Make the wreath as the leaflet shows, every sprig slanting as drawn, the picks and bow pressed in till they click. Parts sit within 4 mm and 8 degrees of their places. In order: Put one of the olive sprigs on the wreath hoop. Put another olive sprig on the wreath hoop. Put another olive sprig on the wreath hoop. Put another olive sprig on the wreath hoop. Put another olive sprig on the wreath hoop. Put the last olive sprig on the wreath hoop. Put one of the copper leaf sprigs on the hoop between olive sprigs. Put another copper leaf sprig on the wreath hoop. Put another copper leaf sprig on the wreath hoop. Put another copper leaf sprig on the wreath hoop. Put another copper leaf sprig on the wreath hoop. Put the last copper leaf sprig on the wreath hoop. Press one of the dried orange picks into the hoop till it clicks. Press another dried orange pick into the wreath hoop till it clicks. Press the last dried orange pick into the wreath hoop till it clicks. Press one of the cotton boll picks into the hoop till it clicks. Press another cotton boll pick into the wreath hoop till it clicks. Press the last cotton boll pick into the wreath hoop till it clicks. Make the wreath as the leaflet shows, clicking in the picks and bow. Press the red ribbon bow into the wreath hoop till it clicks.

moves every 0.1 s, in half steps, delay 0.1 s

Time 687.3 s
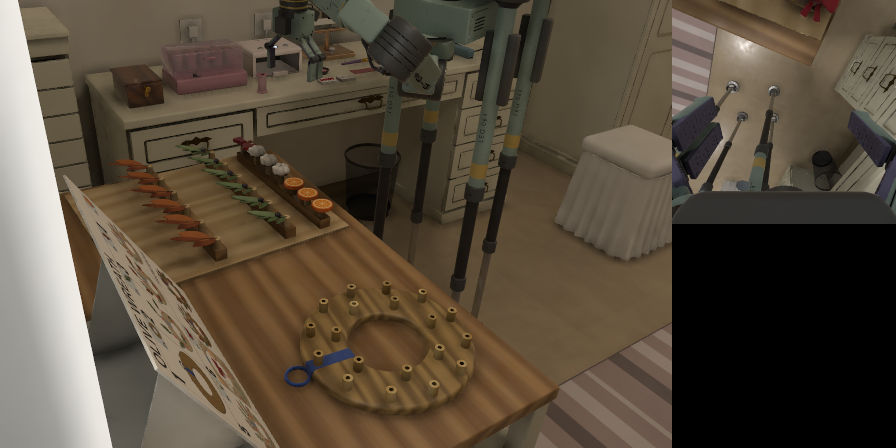C531 R481615605500600500419500559120e535579537

hold
B504502499
B513508495
B525515491
B537522486
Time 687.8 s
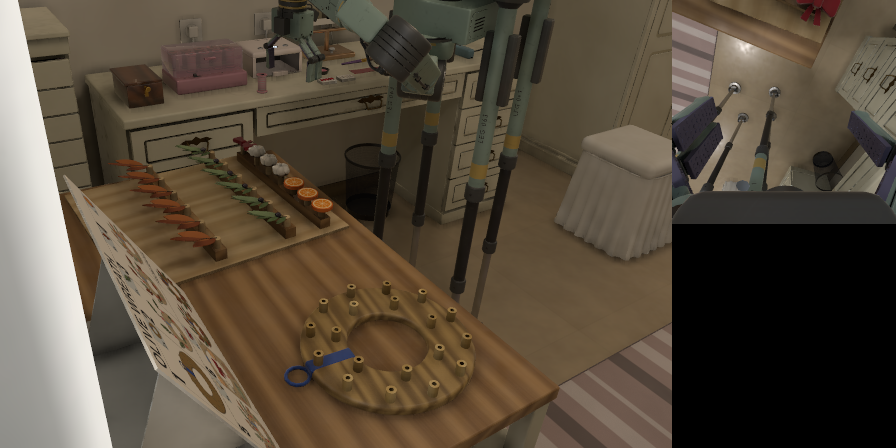C531 R480615602500600500420500560120e533579532

B547527483
B552530481
B554531481
B552529482
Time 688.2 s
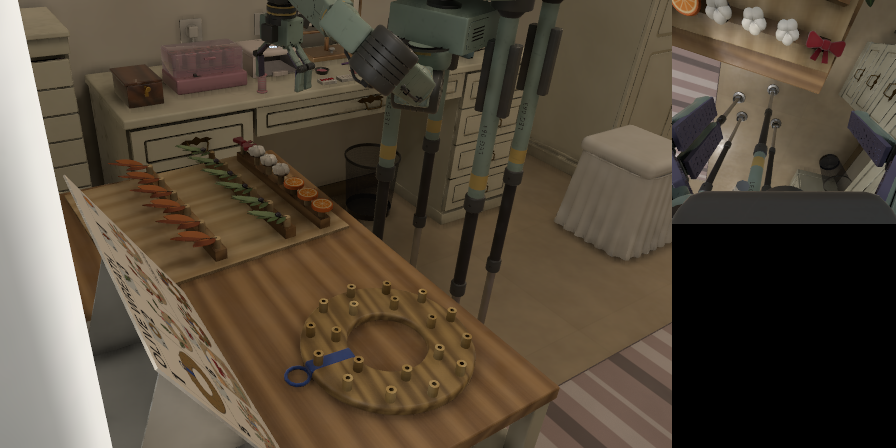C531 R474615583500600500423500564120e523579511

B546526484
B538522486
B526515490
B513508495
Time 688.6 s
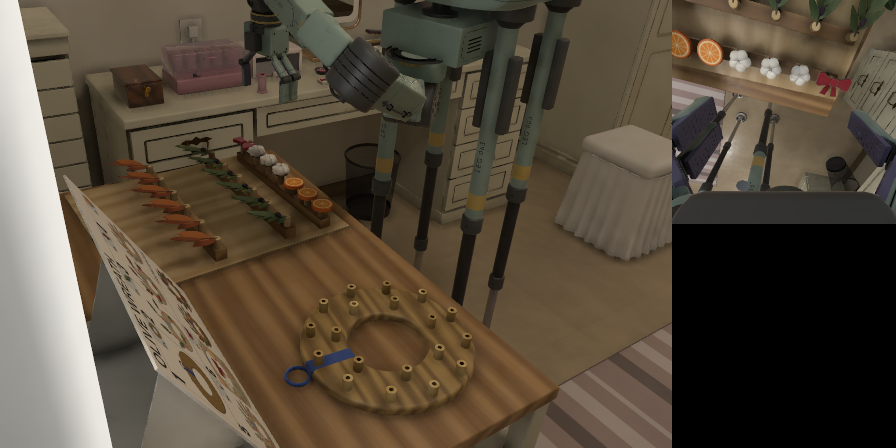C531 R468616568500600501426500567120e515579495

hold
hold
hold
hold
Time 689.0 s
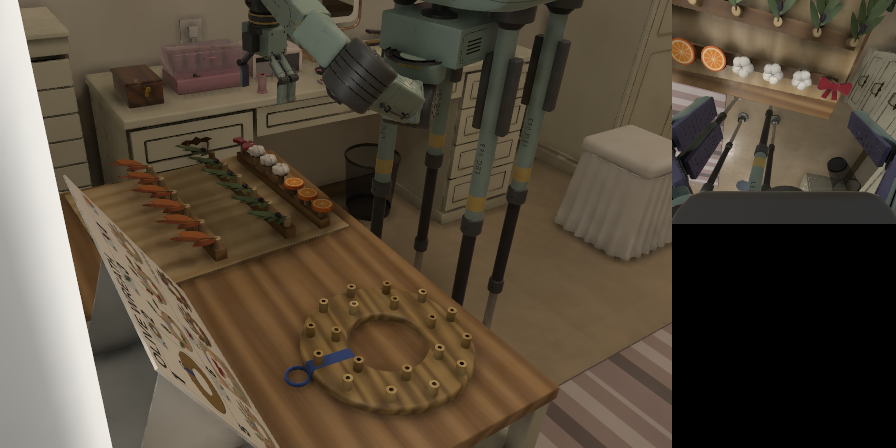C531 R468615569500600500426500567120e514579495

hold
hold
R500500496500500500460
R508500473500494500460
R516502444500488500460
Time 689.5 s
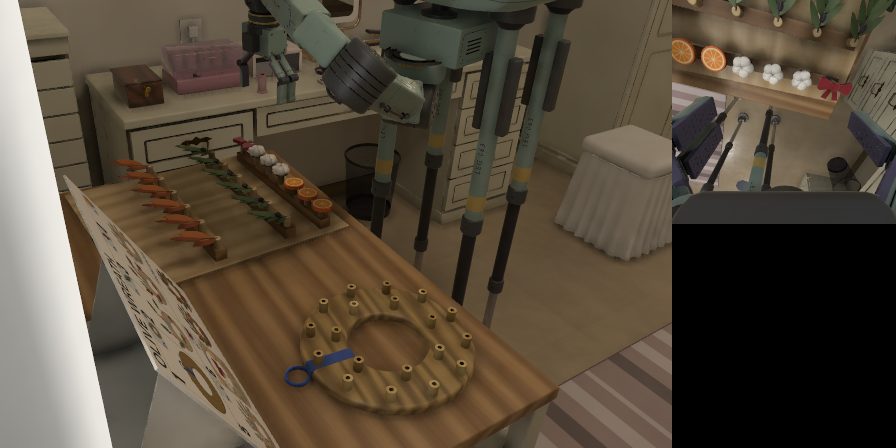C531 R468615567500600500426500567118e516580493

R524508417500482500460
R530518399500476500460e606522463
R531544397498472501460e622516470
R530566399497472499460e616524477
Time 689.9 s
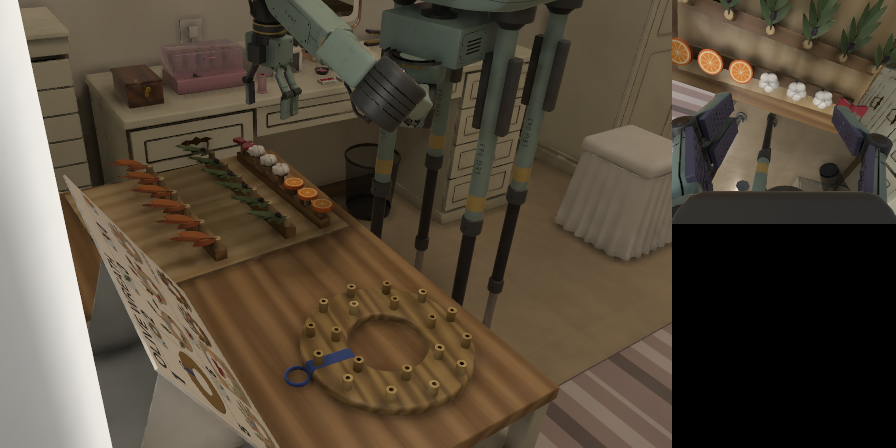C531 R474618549500600501416499555086e536585486

R530566399499472498460e615518490
R530552393500472500460e611520498
R533544389498472501461e602526502
R532546392498474501500e596510513
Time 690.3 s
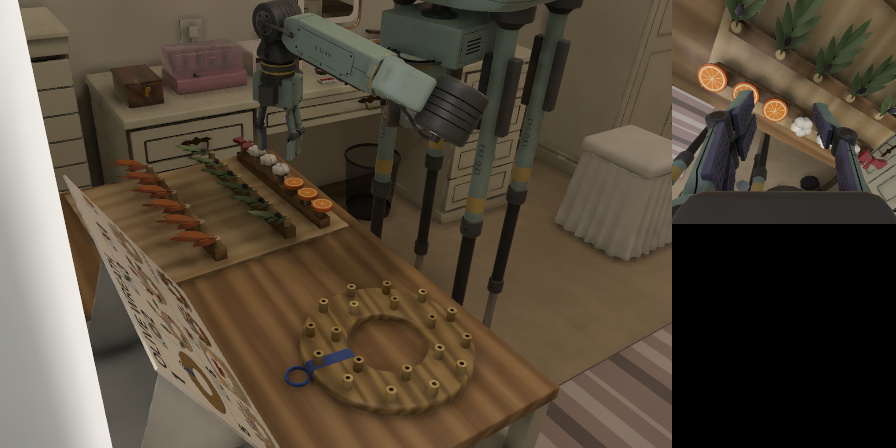C531 R480631527500600501407499537050e559591484

R526546411499478498500e575500515
R520538438497484499500
R509522468498490501500
R502508488
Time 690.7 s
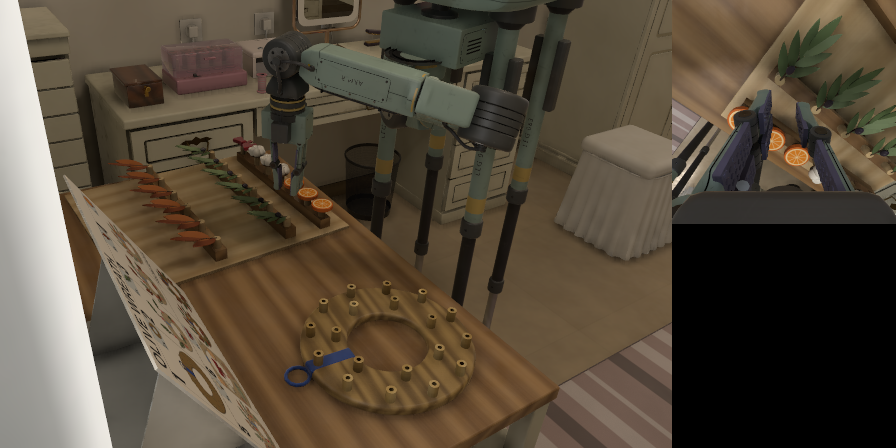C531 R485640511500600500403500523024e571593486

hold
hold
hold
hold
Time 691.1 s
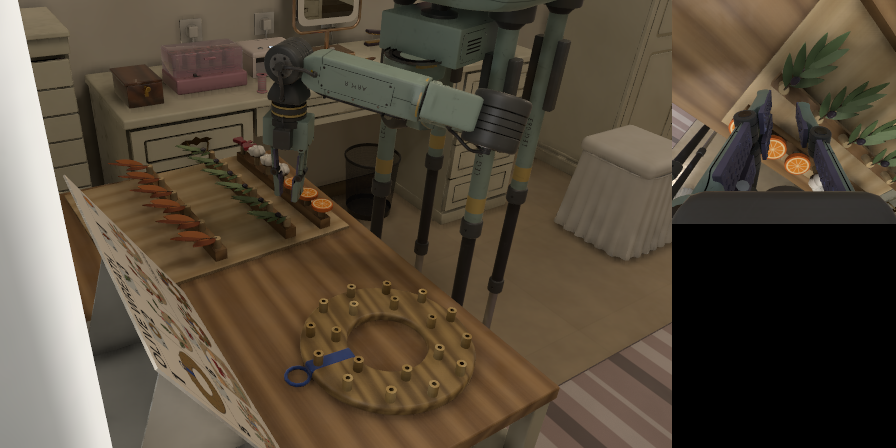C531 R485640510500600500402500522024e571592486

hold
R499500503
hold
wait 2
R500534500
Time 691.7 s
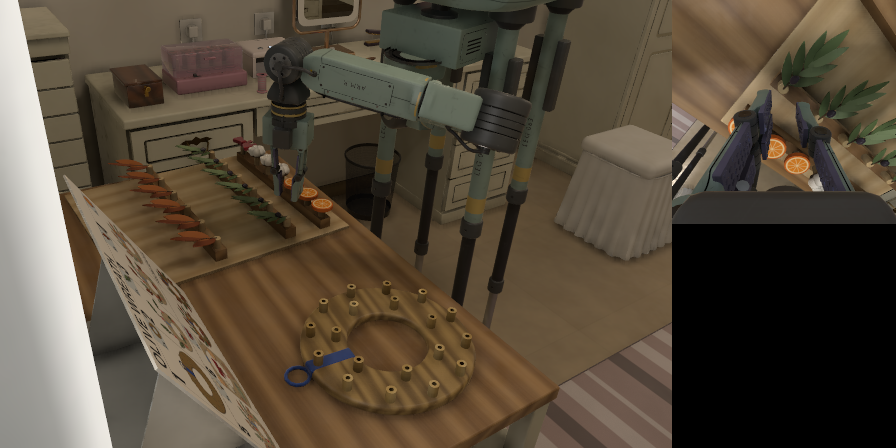C531 R485640510500600500402500522024e571592486

R502566499
R502568499
R500548500
R500532500
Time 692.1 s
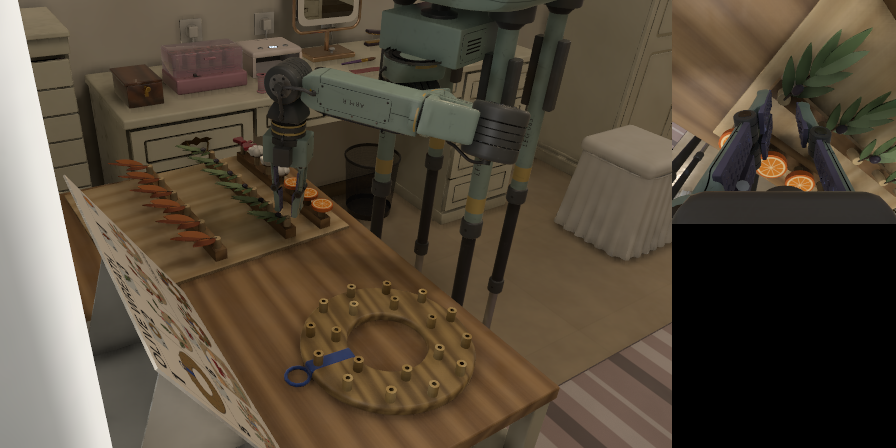C531 R485653510500600500402500522024e571598485

R500520500
R500508500
hold
hold
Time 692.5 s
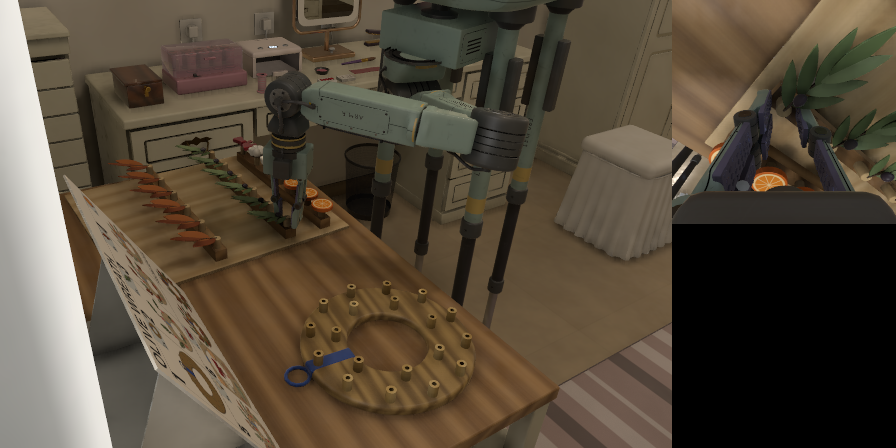C531 R485655510500600500402500522024e571599484

R500500500500500500476
hold
hold
hold
hold
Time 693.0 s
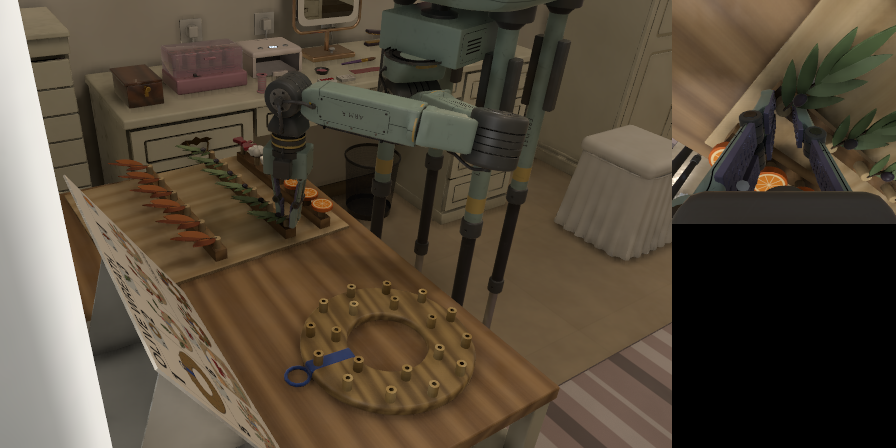C531 R485655510500600500402500522015e571599484

hold
hold
hold
R500488500
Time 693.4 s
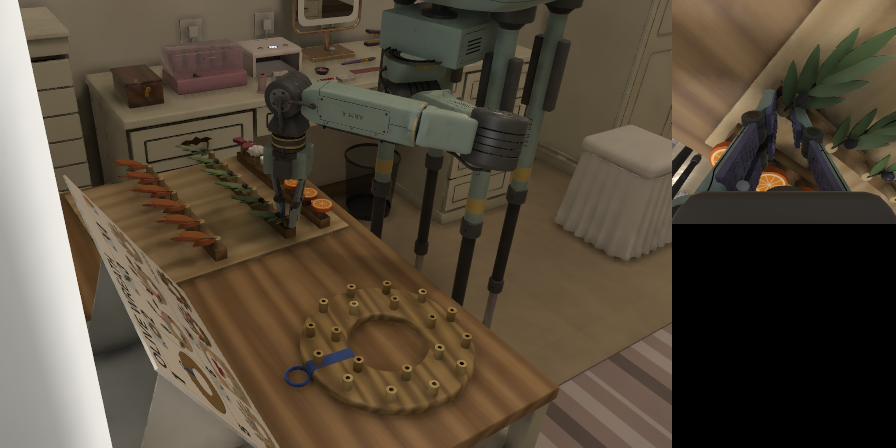C531 R485655510500600500402500522014e571599484

R500468500
R500444500
R500422500
R506416483
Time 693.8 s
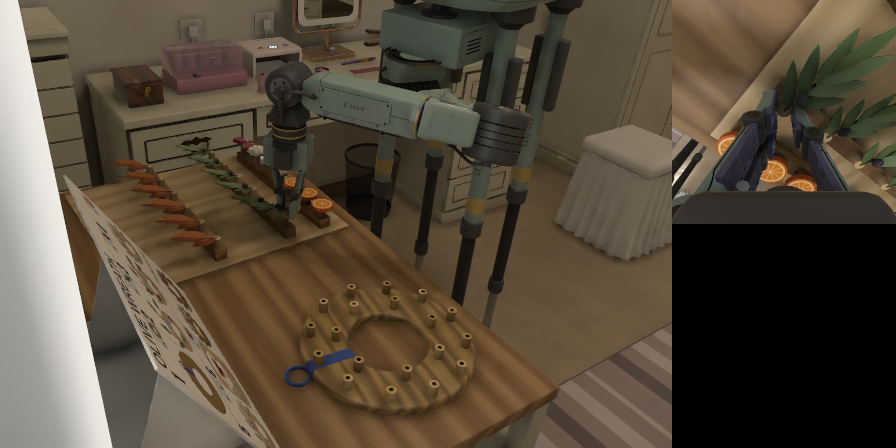C531 R485647510500600500402500522014e571595486

R518420454
R534442419e541482520
R545470393e557478529
R552492377e556494525
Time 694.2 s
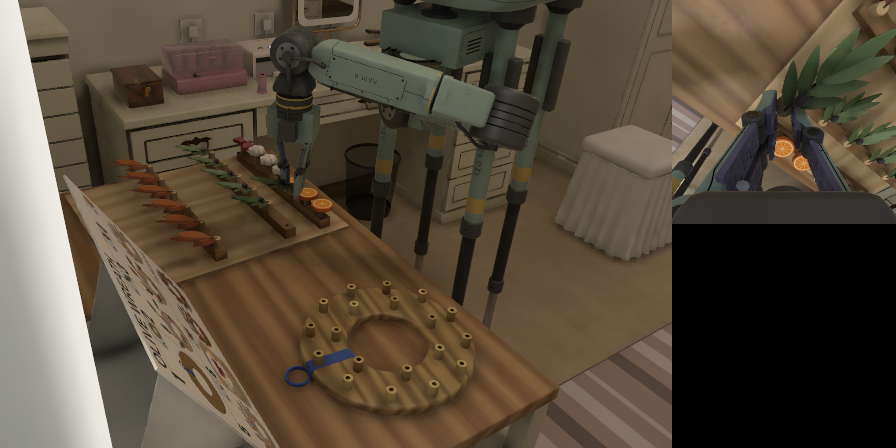C531 R490632498500600500403499522014e579590490

R553498375e543512515
R554502372499502498500e533496517
R554502372e522484517
R554502372e515496509
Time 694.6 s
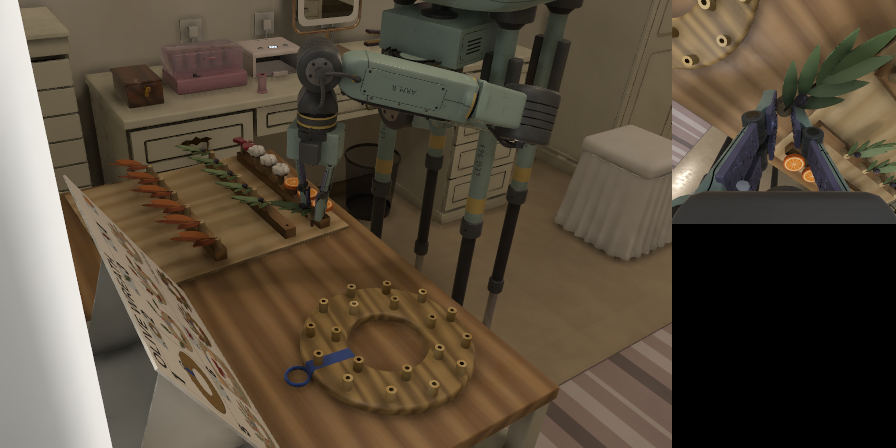C531 R501632472500600502403500523014e586589493

R553502370e504510498
R554502372e493510492
R554500372496502500500
R553502370
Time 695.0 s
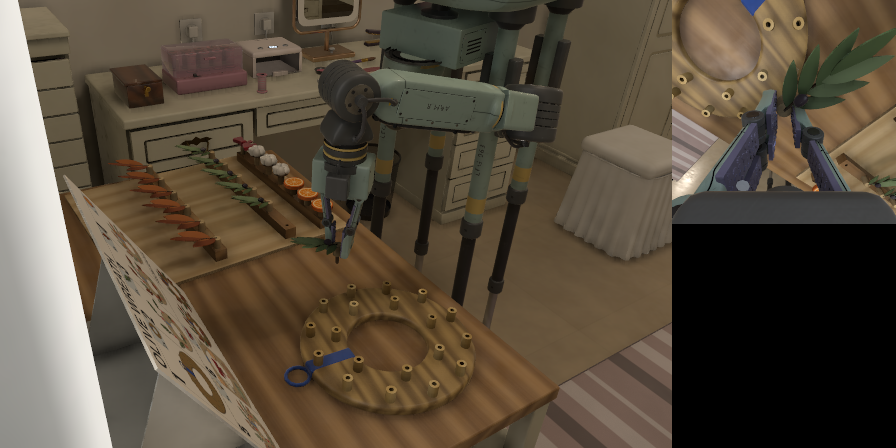C531 R512631445500600501403499523014e585591492

R552502373
R552506373
R552512373497500499500
R543526394
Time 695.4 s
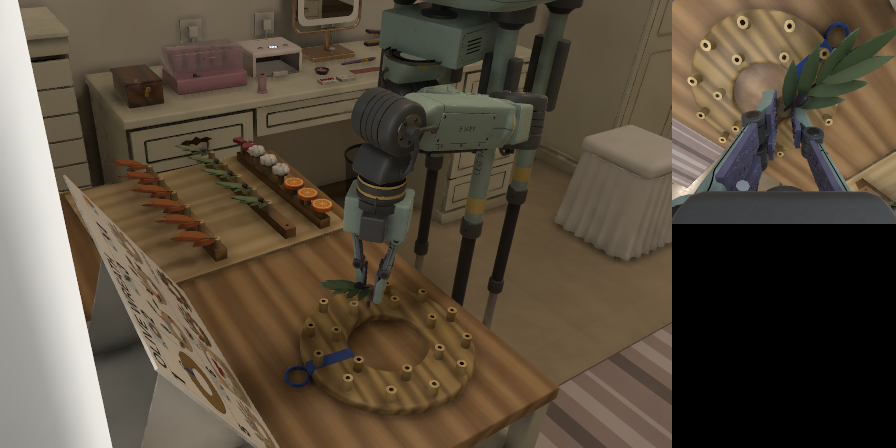C531 R523632418499600501403499524014e574593487

R531542427
R518540458
R507522480
hold
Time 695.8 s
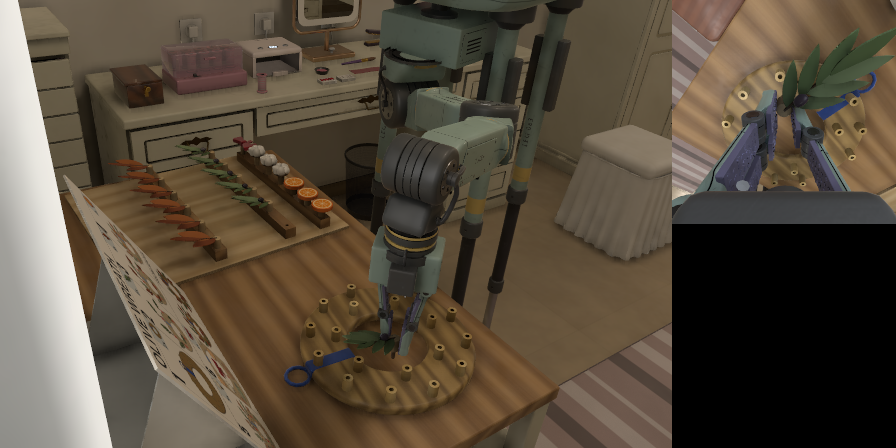C531 R528639405499600501403499524014e567597484

hold
R500502500
hold
hold
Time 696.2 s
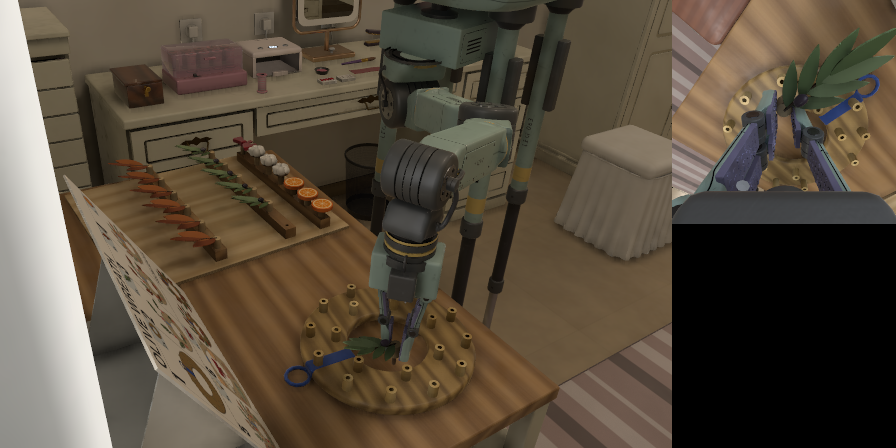C531 R528639404500600500403500524014e567597484

R500502500
hold
hold
hold
R502506495500502500500
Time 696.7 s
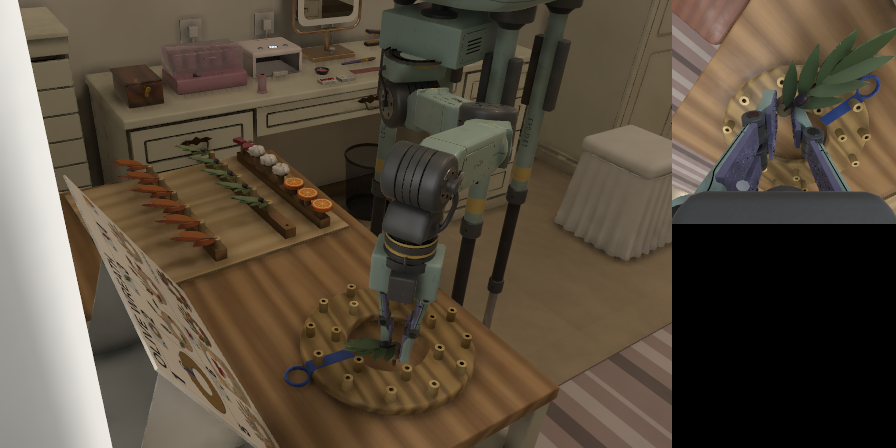C531 R528639404500600500403500524014e567597484

R503514490
R501526493
R499532498
R500532500
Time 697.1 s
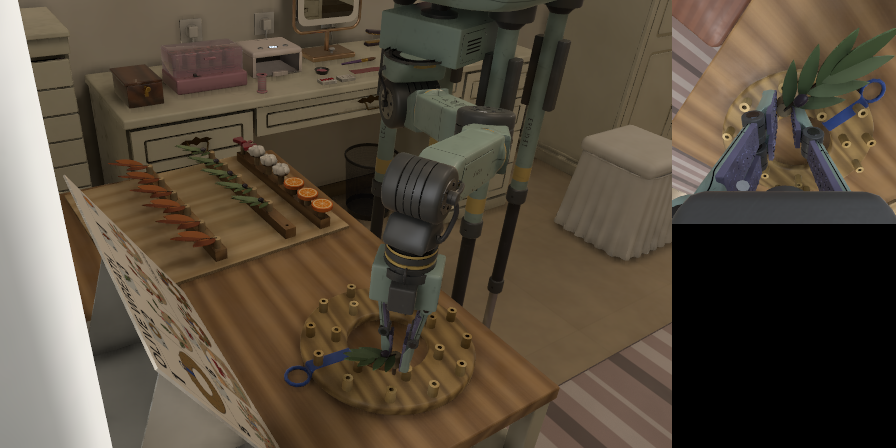C531 R529644403500600500403500525014e567599483

R500532500
R500524500
R500516500
R500512500
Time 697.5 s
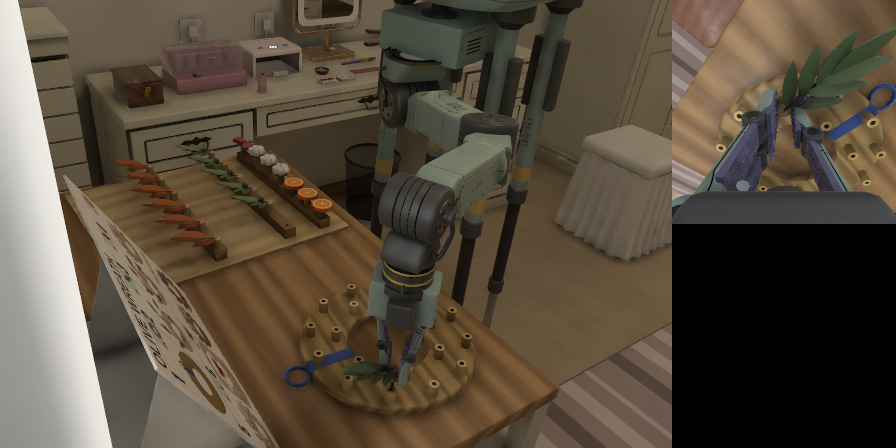C531 R529649403500600500403500525014e568602483

R500512500
R500508500
hold
hold
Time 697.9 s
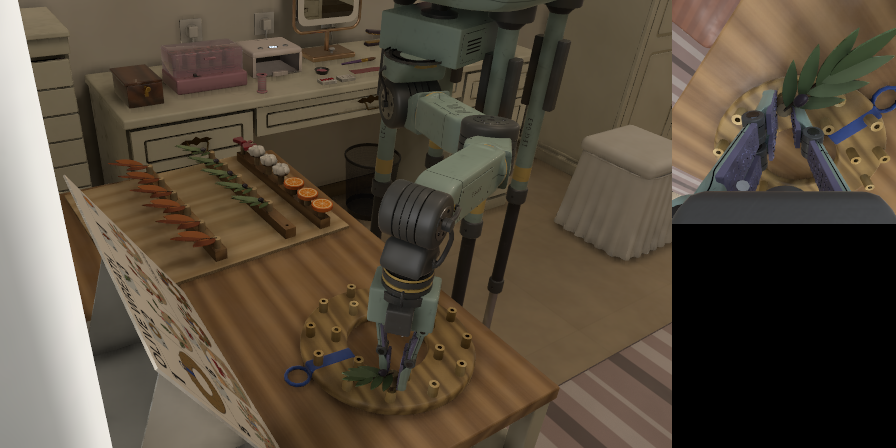C531 R529651403500600500403500525014e569602483

hold
hold
hold
R500498500
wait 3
R500506500
R500512500
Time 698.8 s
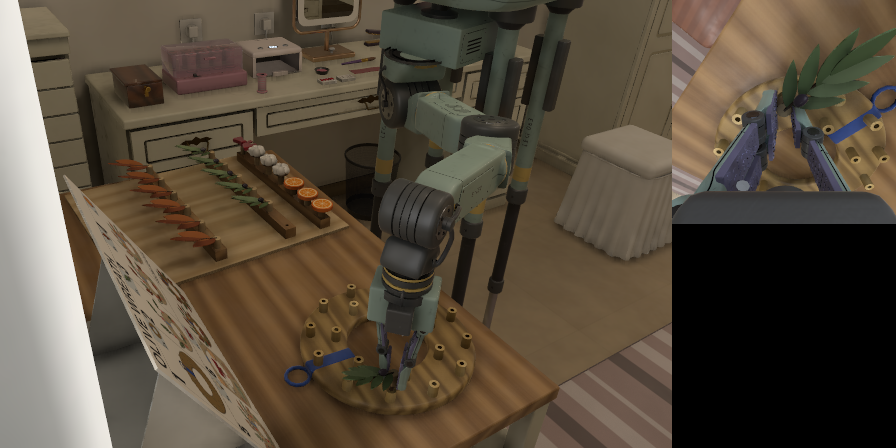C531 R529651403500600500403500525014e569603483

R500516500
R498514501
R498508501
R500504500
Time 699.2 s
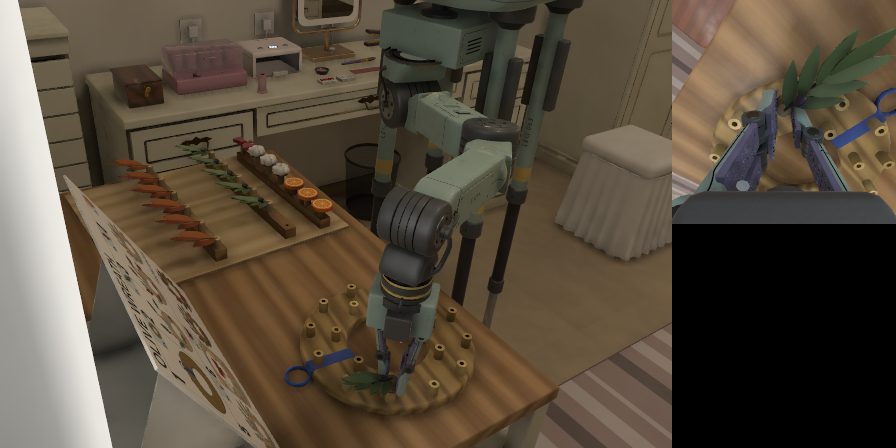C531 R529654403500600500403500525014e569604483

hold
hold
R500500500500500500510
R500500500500500500503
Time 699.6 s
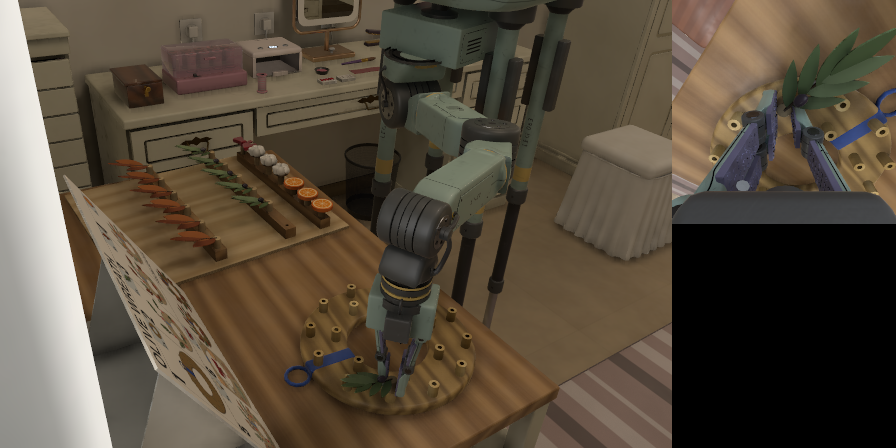C531 R529654403500600500403500525014e569604483

R500496500
R500480500
R500458500
R500424500
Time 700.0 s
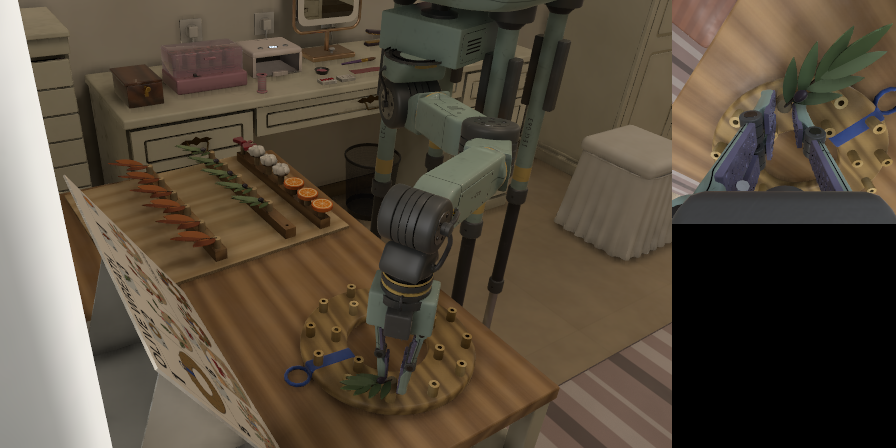C531 R529650403500600500403500525017e568602483

R496404506
R480422541
R463458580500502500500
R455486607
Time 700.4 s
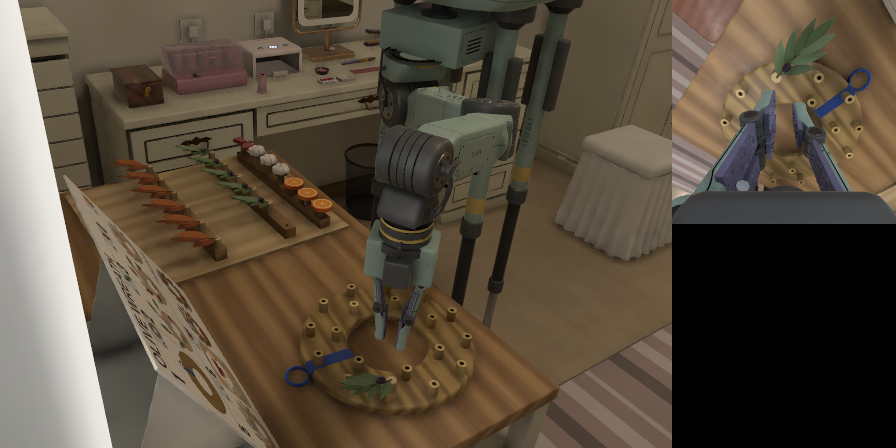C531 R524634411500600499403500525017e572594486

R448496621502502499500
R446502626502504499500
R446504626
R444502627503502501500
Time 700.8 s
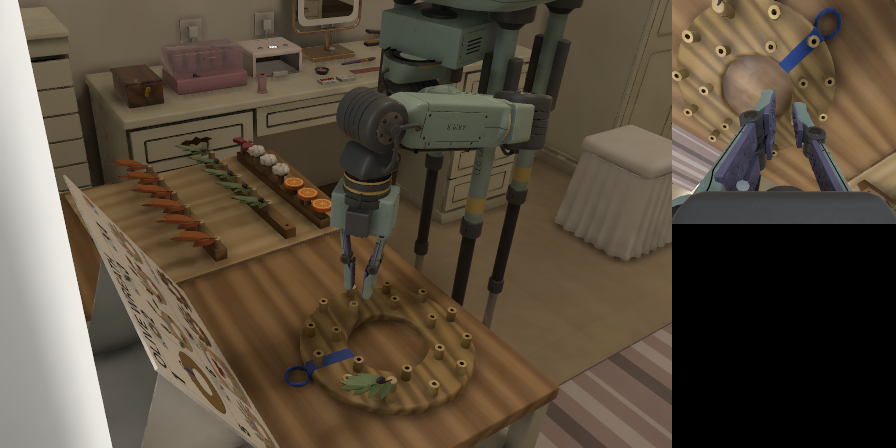C531 R514634437501600498404501527017e584592491

R442502627503502501500
R445502624
R444502629504504500500
R443502629
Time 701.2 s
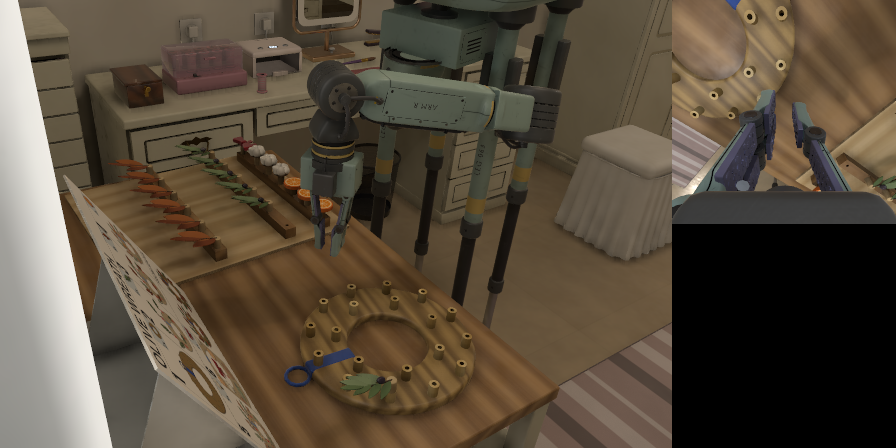C531 R502634463501600499404501529017e586590492

R442502627503504501500
R443502629
R444500627503502501500e460474492
R445500624503502501500e451470492
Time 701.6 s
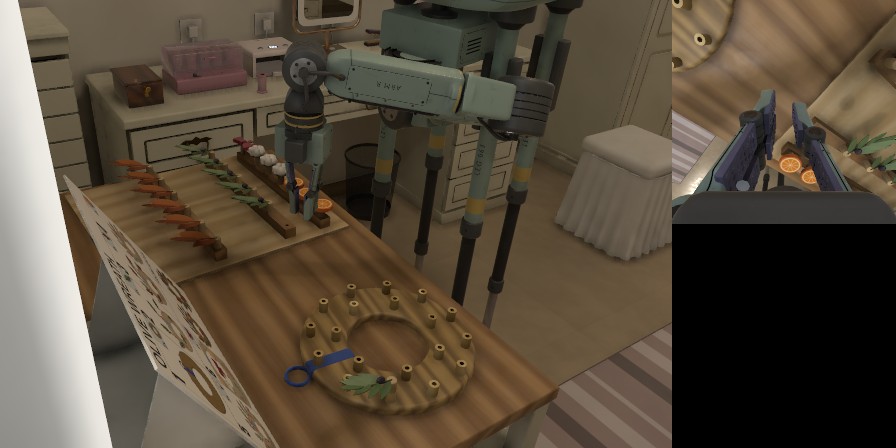C531 R490634490501600499405501531017e579586491

R442502627503504501500e440470490
R444506627e426486483
R446514621503502501500e414510475
R458528593503502501500e428518477
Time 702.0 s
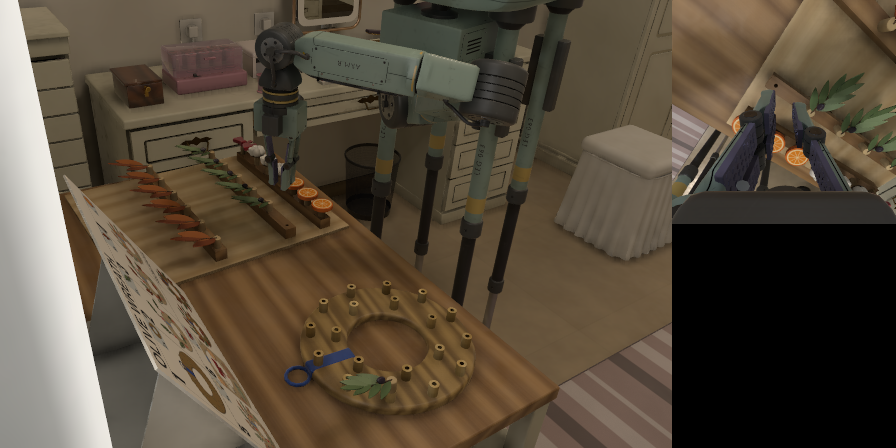C531 R479635515500600499405501533017e564582488

R472538563503502501500
R487528531
hold
hold
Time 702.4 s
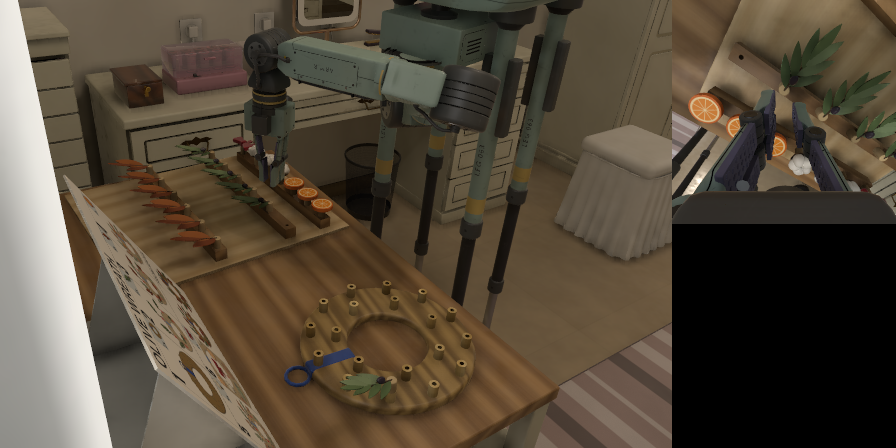C531 R475640524500600500406501533017e557584486

hold
R500536500500500500507
R503568501
R503568501
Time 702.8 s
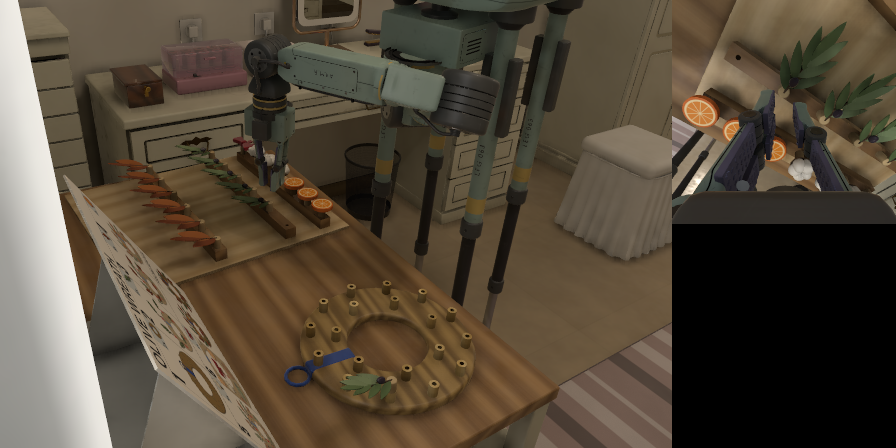C531 R475647524501600500406501533024e556587485

R501550502501502502500
R500532500
R500518500
R500508500
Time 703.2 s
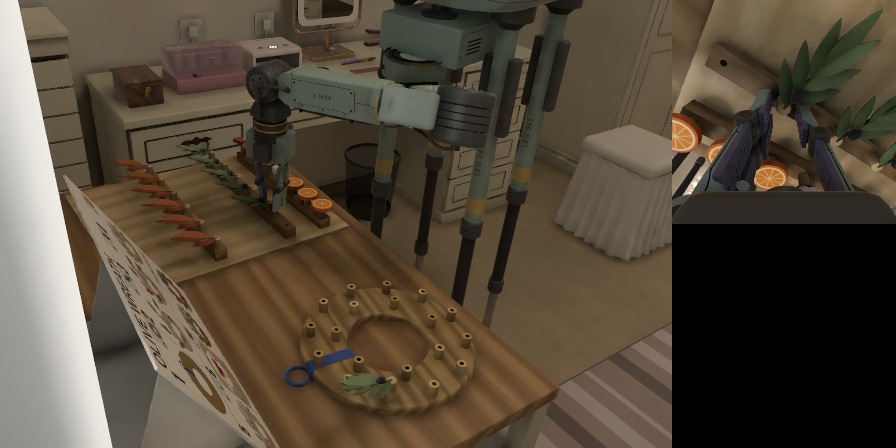C531 R475655524500600500406500534024e556591484

hold
hold
hold
R500500500500500500476
hold
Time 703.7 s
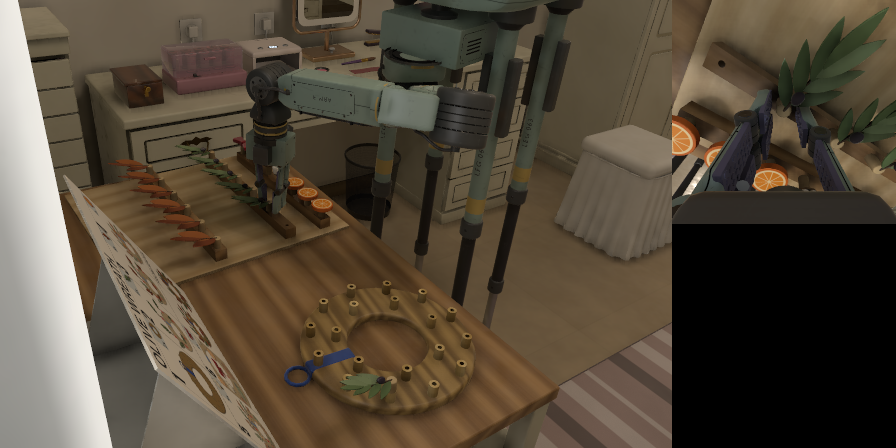C531 R475655524500600500406500534022e556591484

hold
hold
hold
hold
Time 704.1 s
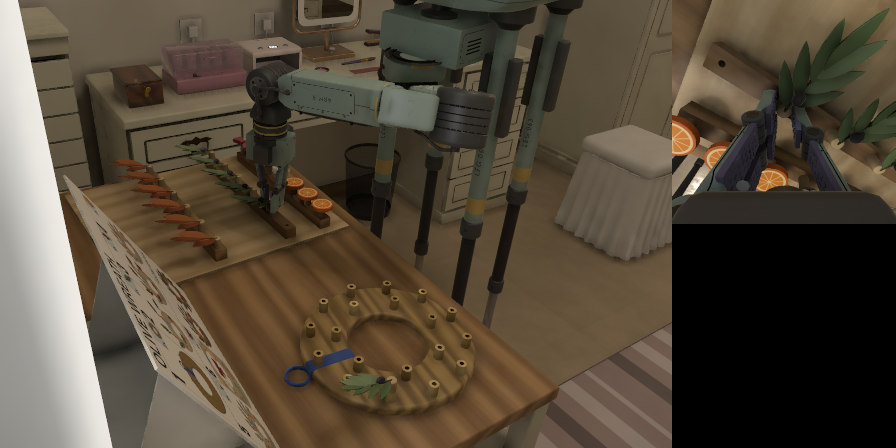C531 R475656524500600500406500534014e556591484

R500488500
R500468500
R500442500
R500422500
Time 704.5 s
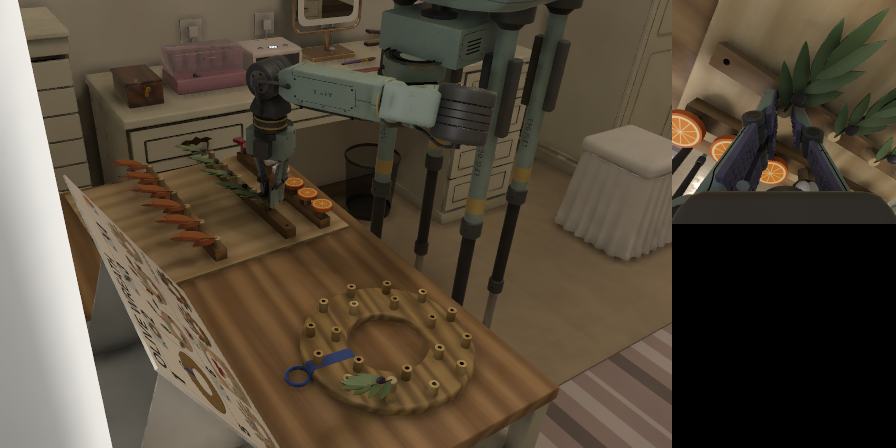C531 R475649524499600500406499534014e557588485

R510416487499496498500
R526424463499492498500
R547444435500486500500
R564470413502478499500
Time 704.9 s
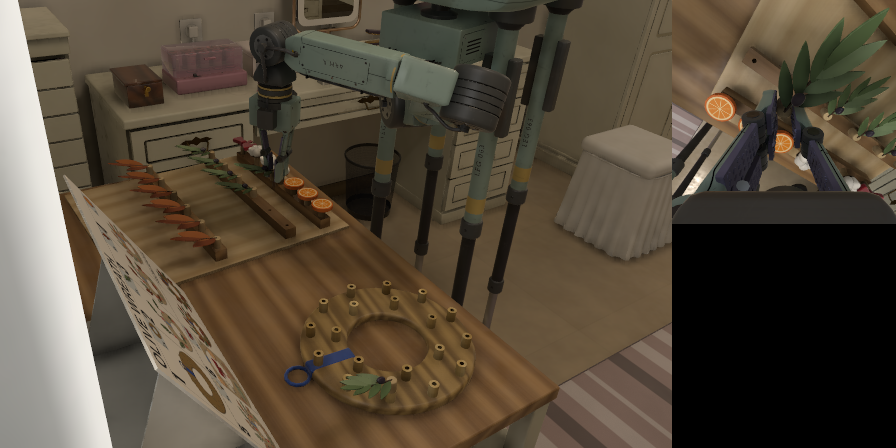C531 R480633517499600500404500529014e565584488

R574490401502472499500e598518523
R576498395499470498500e596516528
R578500395497472499500e584516531
R576502395499472498500
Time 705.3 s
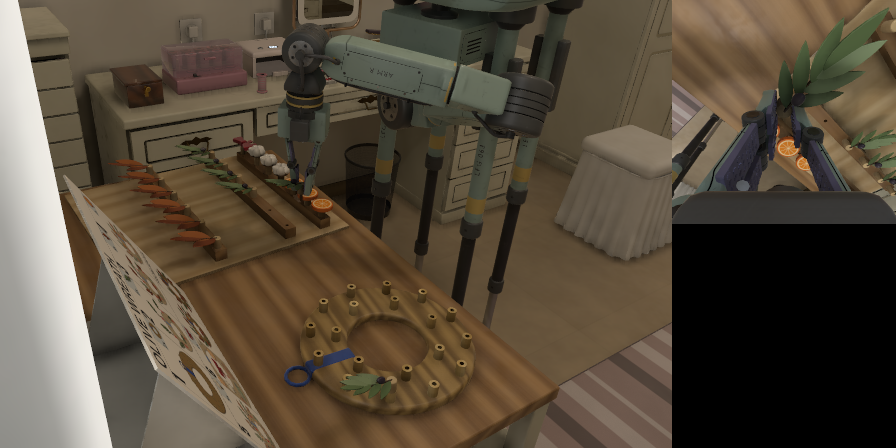C531 R496632496499600500400499509014e585588493

R575502398499472498500
R576502395497472499500
R575500398497472499500
R578500395499472498500e535478533
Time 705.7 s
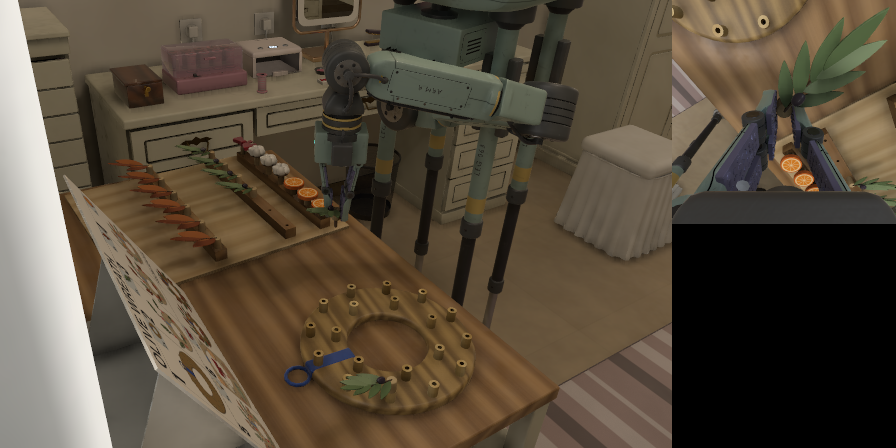C531 R512632474499600501401499489014e597592498

R575500398499472498500e525468531
R575500398497472499500e519486520
R576502395497472499500
R576502395497472499500
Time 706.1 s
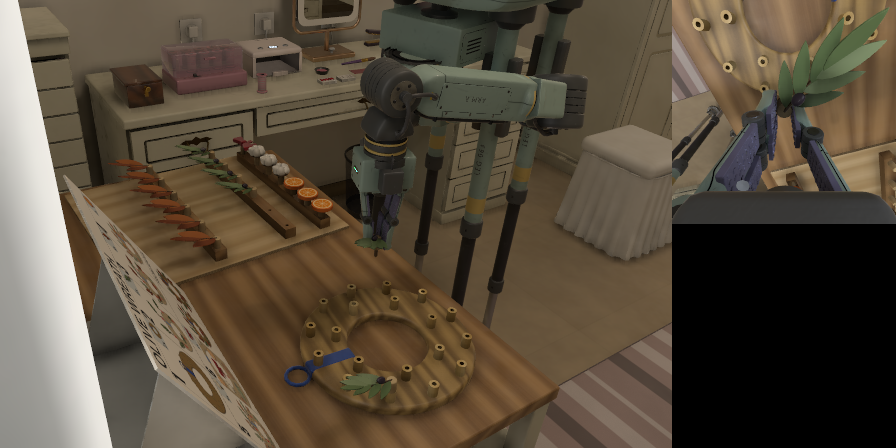C531 R528632452500600501405500469014e601589502

R574500396497472499500
R574500396497472499500
R576506395497472499500
R574512396497472499500
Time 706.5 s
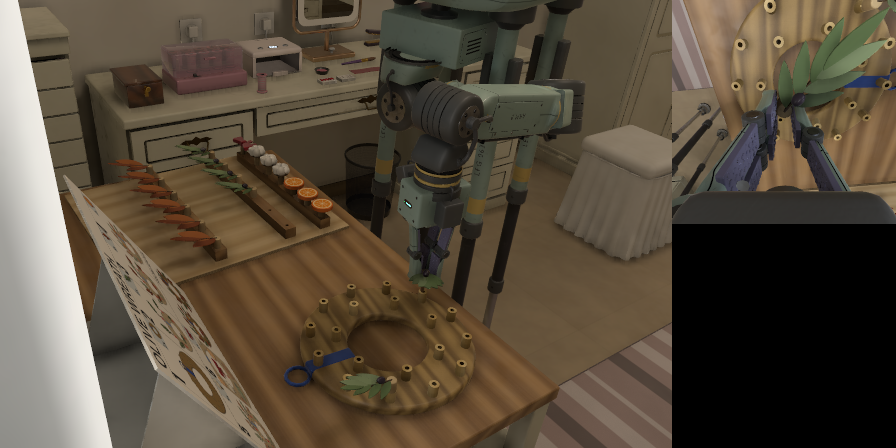C531 R544632431499600501413500451014e598591500

R563524412497474499500
R542538440497480499500
R521536468497488497500
R507522486
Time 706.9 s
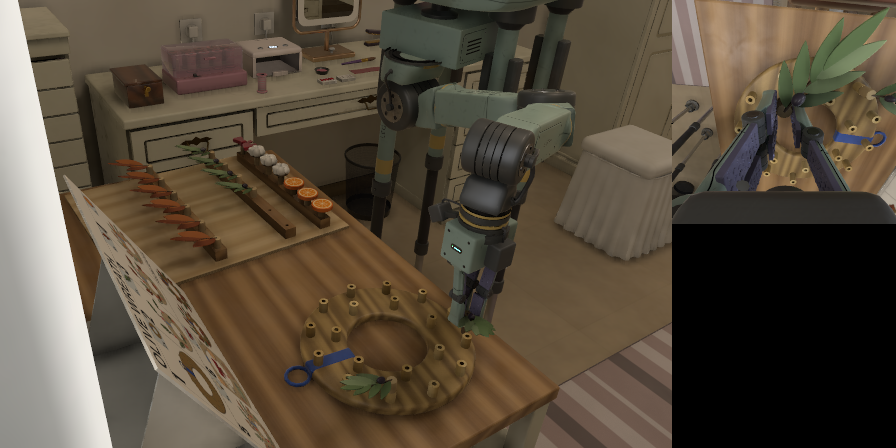C531 R554639417500600501421500438014e594594496

hold
hold
hold
R502520499501502502500
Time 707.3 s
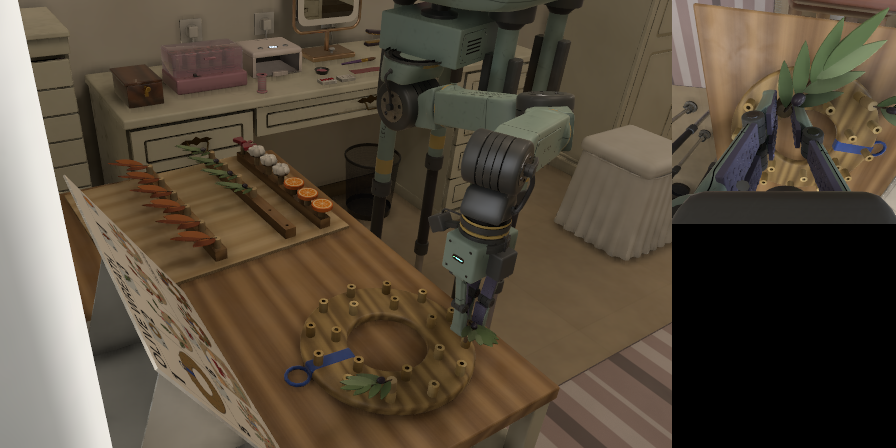C531 R554639417500600500422500438014e594595496

R504540498501506502500
R502546499
R500536500
R498524501
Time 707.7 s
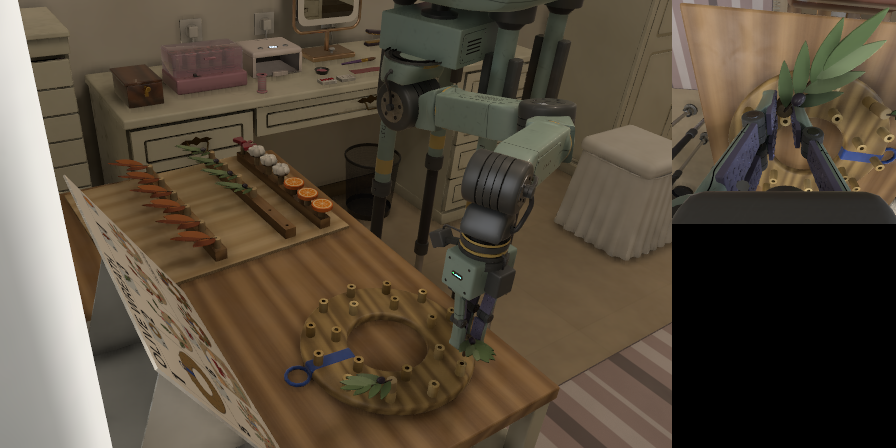C531 R554647417500600500420500440014e596599496

R500516500
R500516500
R500516500
R500520500
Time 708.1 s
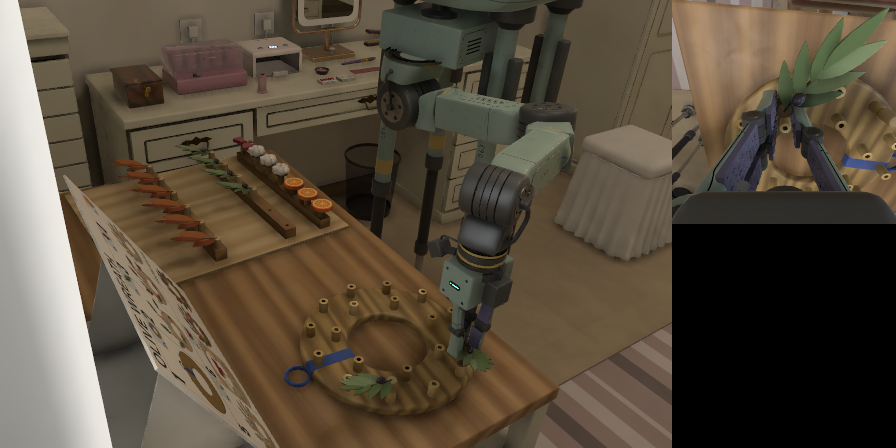C531 R554651417500600500420500440014e596600496

R499524498
R497516499
hold
hold
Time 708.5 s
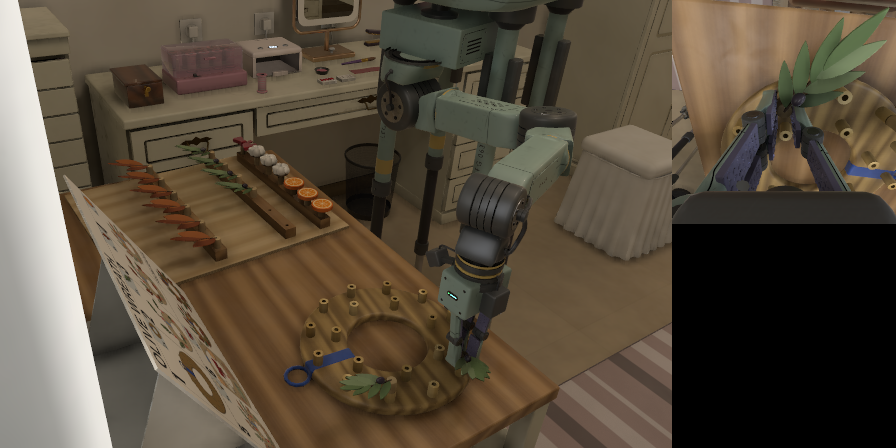C531 R554654417500600500420500440014e597602496

R500500500500500500510
R500500500500500500503
R500498500
R500480500
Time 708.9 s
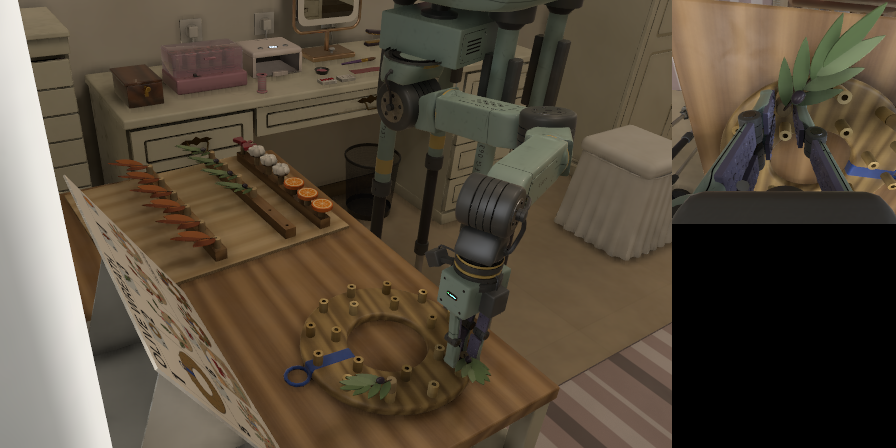C531 R554654417500600500420500440017e597602496

R500458500
R500424500
R496404506
R475422534500504500500
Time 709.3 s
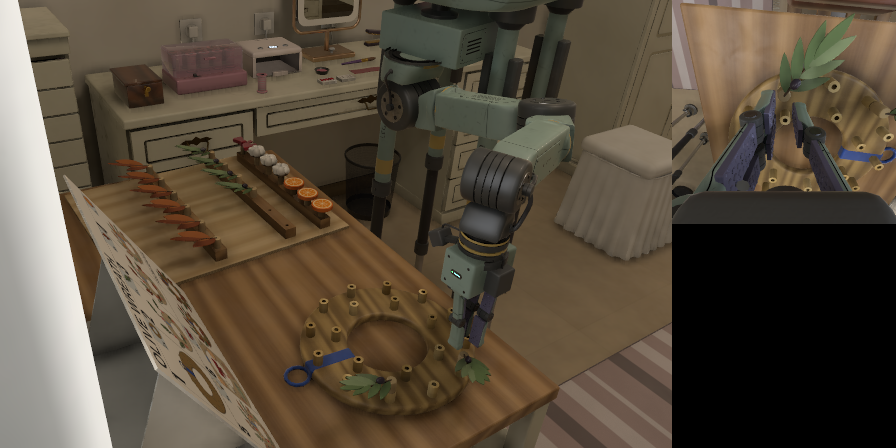C531 R554640417500600500420500440017e595595496

R453456565500510500500
R437484588500516500500
R426494599500522500500
R425500602502524499500
